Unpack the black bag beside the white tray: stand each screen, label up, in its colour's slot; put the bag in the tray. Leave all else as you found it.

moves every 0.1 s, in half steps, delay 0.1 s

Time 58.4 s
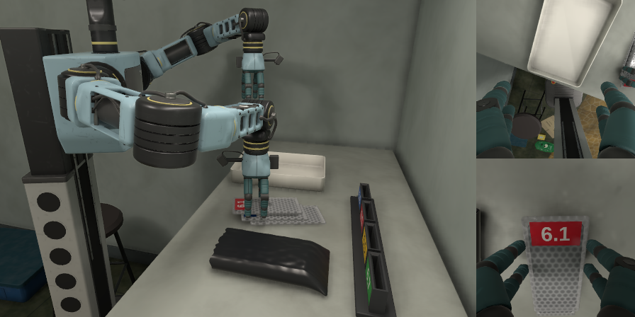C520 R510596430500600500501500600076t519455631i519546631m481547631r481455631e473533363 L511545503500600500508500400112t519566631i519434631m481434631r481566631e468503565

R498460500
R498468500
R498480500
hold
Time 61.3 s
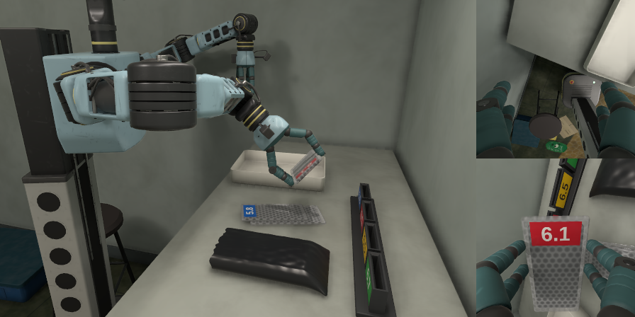C520 R539568421576560475435573478076t519455631i519547631m481547631r481455631e473521364 L507545553500600500508500400112t519566631i519434631m481434631r481566631e444513590

R537484487443466484500
R537484487441468484500
R539484487441470484500
R539484487439474484500
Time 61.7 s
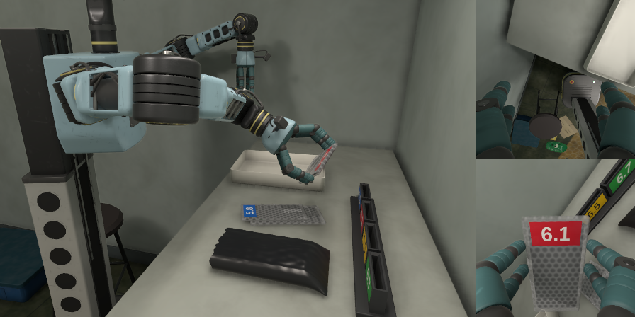C520 R545565420584546473447566448076t519455631i519547631m481547631r481455631e474520365 L507545553500600500508500400112t519566631i519434631m481434631r481566631e444513590

R539484487439476484500
R539486487437478486500
R539486487437482486500
R539488487435484486500
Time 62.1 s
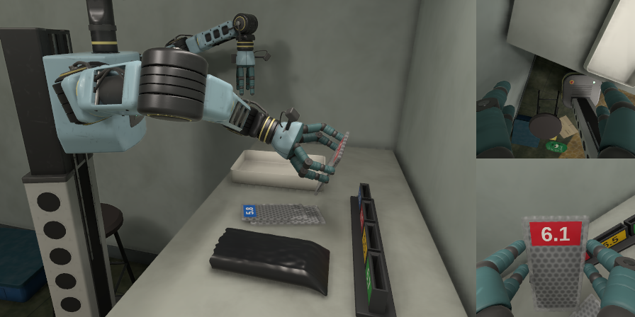C520 R553562417592526470461543418076t519455631i519547631m481547631r481455631e476518367 L507545553500600500508500400112t519566631i519434631m481434631r481566631e444513590

R541488487435486486500e517506521
R543488485437490486500
R545490483441492488500
R545490483451494489500
